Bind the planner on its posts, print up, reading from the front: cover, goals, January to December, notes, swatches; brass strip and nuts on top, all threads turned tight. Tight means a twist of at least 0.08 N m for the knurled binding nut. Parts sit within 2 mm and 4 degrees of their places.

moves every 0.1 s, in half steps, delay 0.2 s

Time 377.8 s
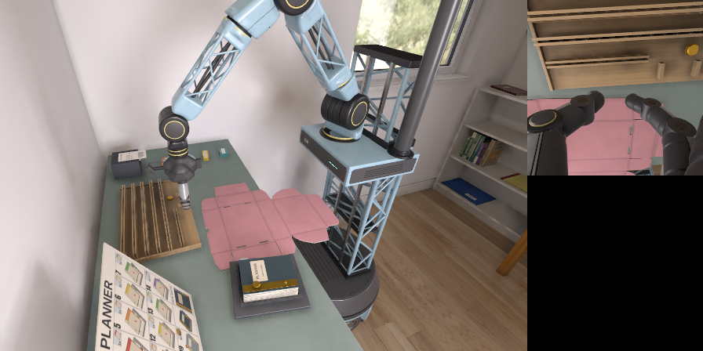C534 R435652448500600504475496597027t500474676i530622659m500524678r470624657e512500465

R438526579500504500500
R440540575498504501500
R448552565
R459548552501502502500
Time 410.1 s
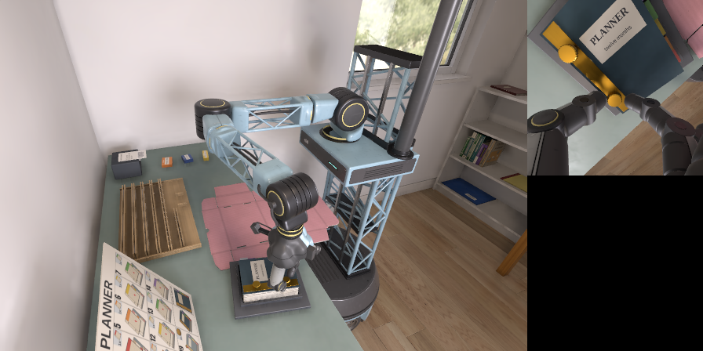C534 R519659371503600504549495587024t500476676i530625657m500523678r470622660e462591470

R501500502500422500500e503506493
R501500502500434500500
R500498500498460501500
hold
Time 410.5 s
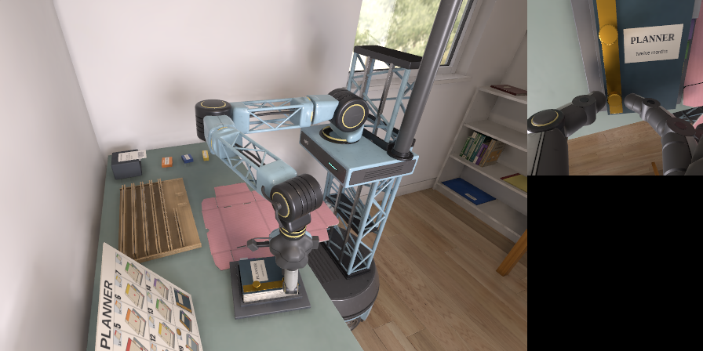C534 R519659370500600505483495598024t500476676i530625657m500523678r470622660e463591468

hold
hold
R500498500500502500500t500501500m500499500r500503497
R500500500500504500500t500505500m500496500
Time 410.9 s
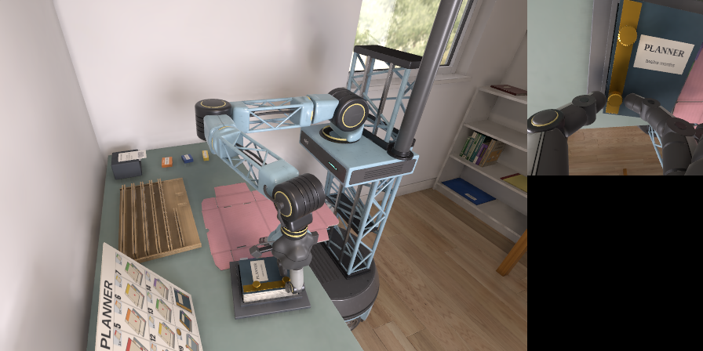C534 R519659370499600505472495596024t500476676i530625657m500523678r470622660e463591468

R498500501500510500500
R500500503500516500500t500505500m500496500e496506501
R500498500500528500500t500499500m500496500
R498500501502544499500t500502500m500499500e500506500
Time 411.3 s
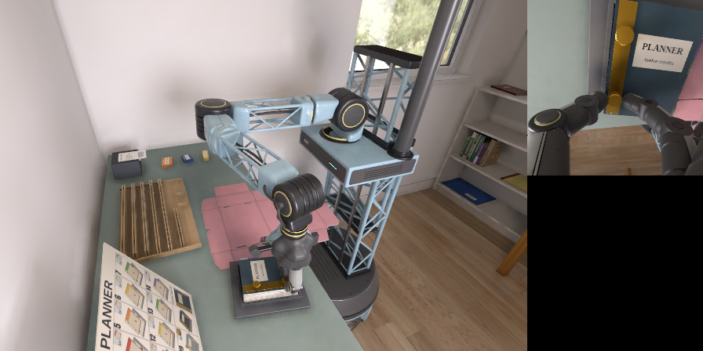C534 R519659370499600505477495597018t500479676i530625657m500520678r470621660e463591468

R498500501502562499500t500505498i500497502m500494498r500502498
R498502501500576500500t500509497i500493506m500489496r500499501e497504507
R498500501500584500500t500510496i500493506m500488495r500495504
R498500501502586499500i500492506r500493506e497500510
